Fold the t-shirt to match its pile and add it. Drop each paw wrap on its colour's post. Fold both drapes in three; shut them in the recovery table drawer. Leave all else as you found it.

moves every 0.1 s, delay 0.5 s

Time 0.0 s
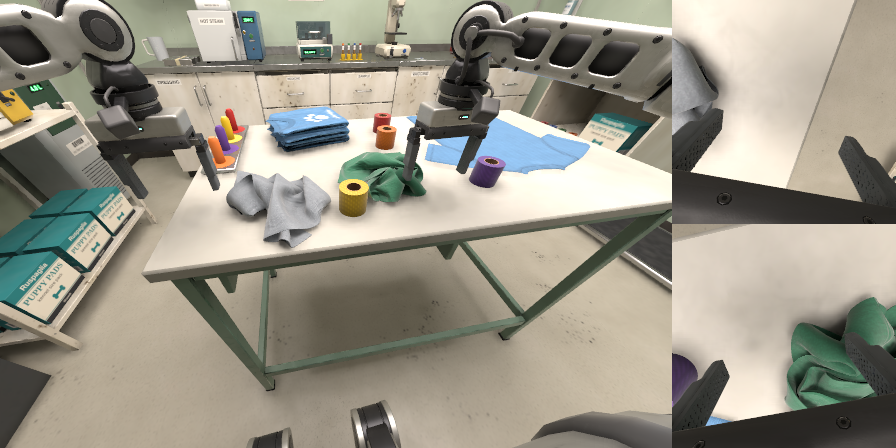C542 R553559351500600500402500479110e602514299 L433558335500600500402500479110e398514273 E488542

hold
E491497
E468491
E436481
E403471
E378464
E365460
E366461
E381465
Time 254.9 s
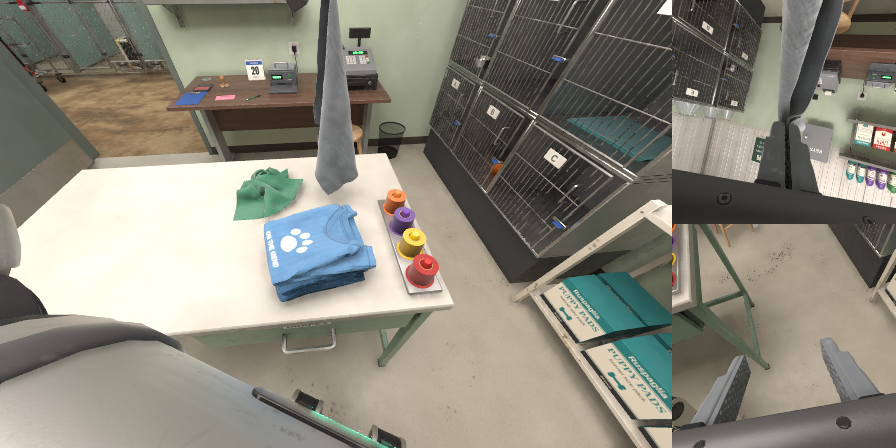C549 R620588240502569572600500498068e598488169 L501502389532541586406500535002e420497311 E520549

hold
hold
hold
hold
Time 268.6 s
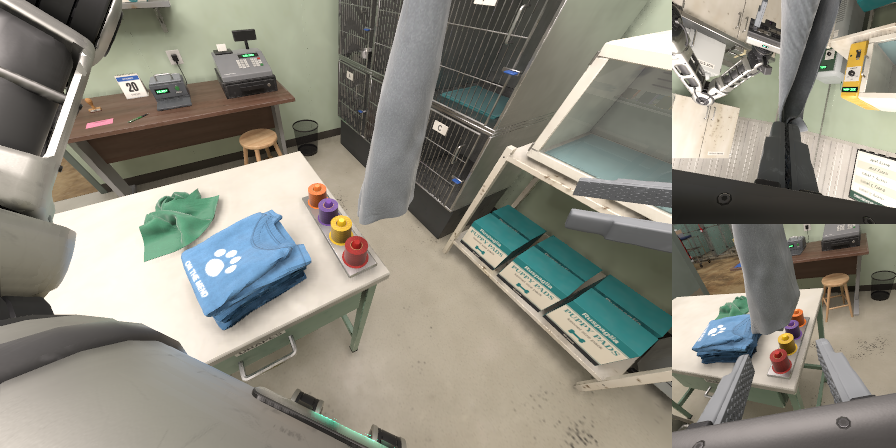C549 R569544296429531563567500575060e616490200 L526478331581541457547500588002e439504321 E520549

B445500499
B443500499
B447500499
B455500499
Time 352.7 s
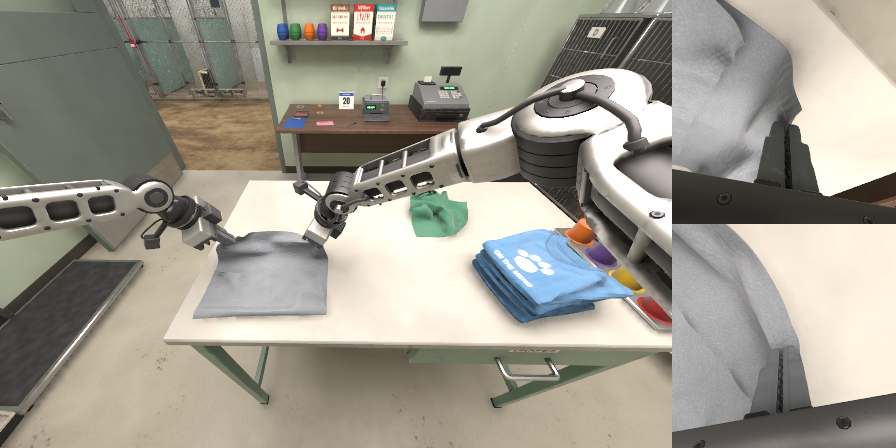C543 R487608350464588531537483591002e561521305 L435608349530590532459482589002e384533273 E500543

R500501486507487501500 L500500485507513500500
R500502485507487500500 L499502485506513500500
R500503485507487500500 L500503486507514500500
R500504486507487500500 L500504486507514500500
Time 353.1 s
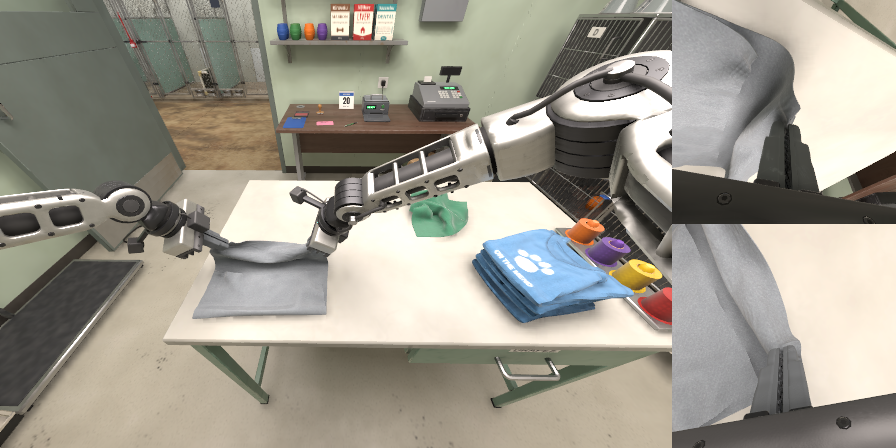C543 R487605343458585532519473595002e567519304 L435605342537587534478473594002e380533265 E500543

R501505487507487500500 L499504487507513500500
R500505486507486500500 L500505487507513500500
R500506486506486500500 L500506487507513501500
R500506487506487501500 L500506487507513501500
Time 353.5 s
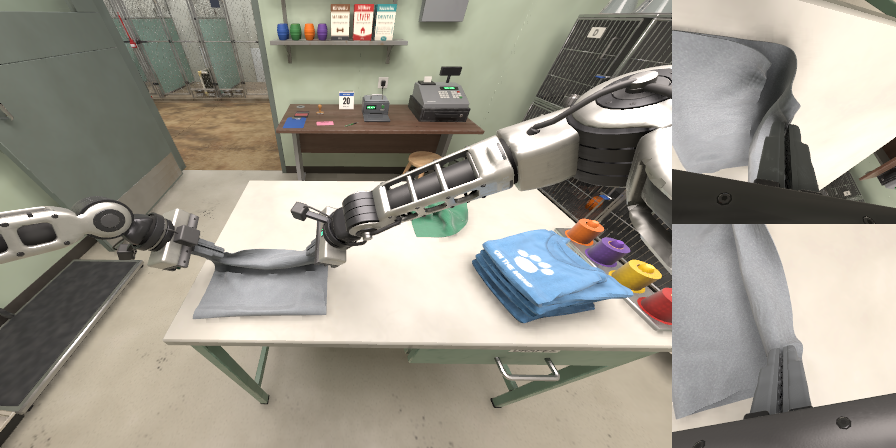C543 R487605336451581532500463593002e573521304 L434605335543583535496463593002e376534258 E500543

R500507488507487501500 L499506487507513500500
R501507489507487500500e509515498 L500507489507514500500
R501508489507487500500e509514498 L499508489507514500500
R500510489507487500500e509516498 L499510489507513500500
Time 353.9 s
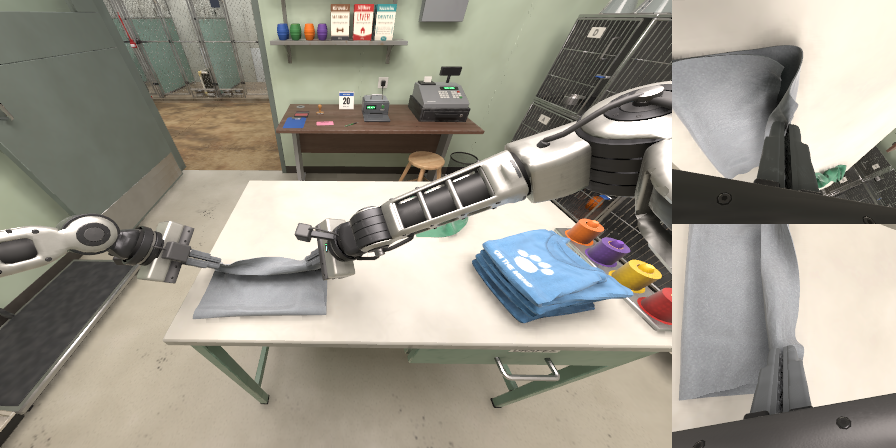C543 R487606330445578530482453587002e577524303 L434607329550579534514453587002e375536252 E500543

R500512489507487500500e508518497 L499512489507513501500e500504497
R500514490507487500500e507518497 L500514490507514501500e500502501
R500514492507488500500e506517497 L500514491507513500500
R500513493505490500500 L500512493506510500500
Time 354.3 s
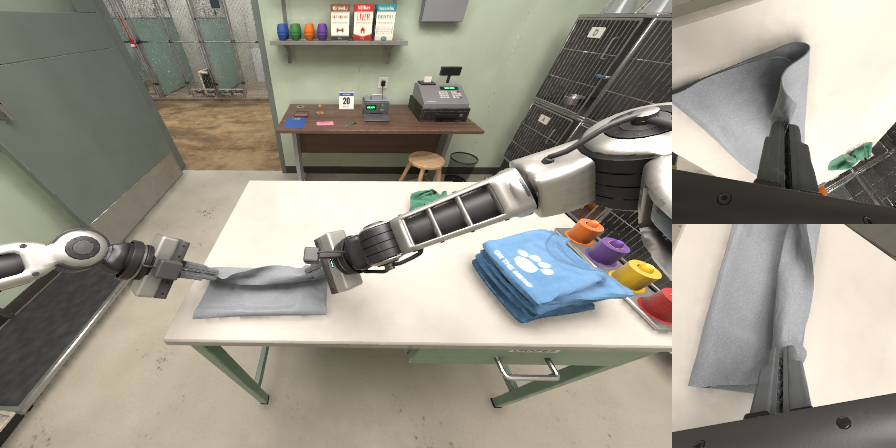C543 R487609325439575526466445576002e580528303 L434609324556576532531445577002e374536248 E500543

R500509495503493500500 L500509495504507500500
R500504498502496500500 L500504497502504500500
hold
hold
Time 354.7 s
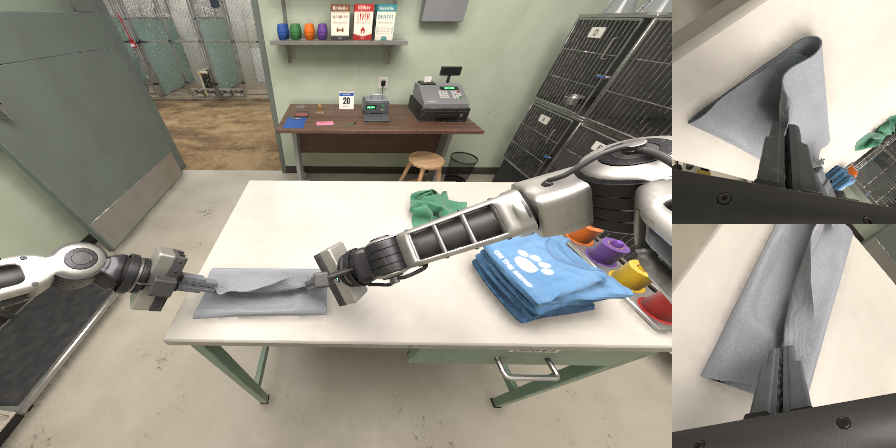C543 R487614320434572521452438562002e584536301 L434615319562573528546438564002e374538247 E500543

hold
hold
R500500499
hold
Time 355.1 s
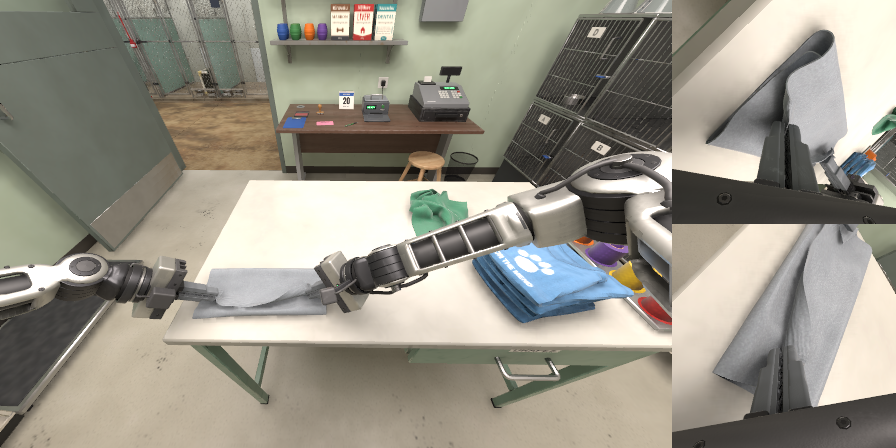C543 R487618318432571518446434552002e584539301 L434618317565571525552434554002e374539248 E500543

R502500498 L498500498
R504500496e508507496 L496500496
R504500496 L497500496
R502500498
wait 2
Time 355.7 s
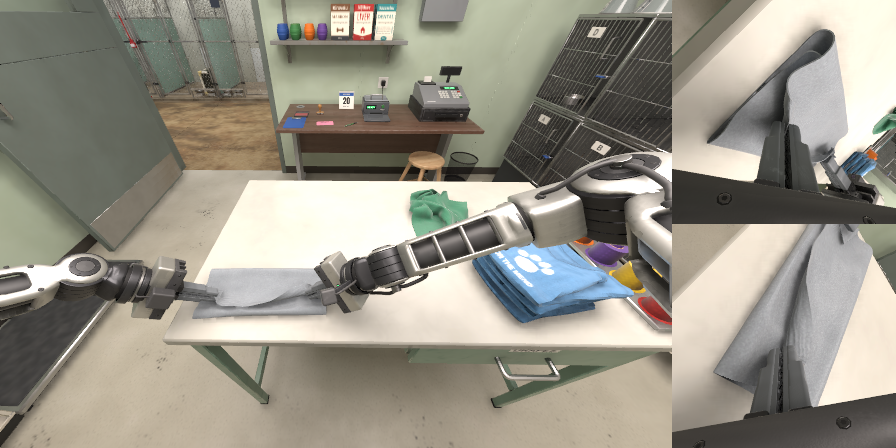C543 R487618318432571518445434552002e584539301 L434618317565572525552434554002e374539248 E500543

hold
R500500500500500500518 L500500500500500500518
hold
hold
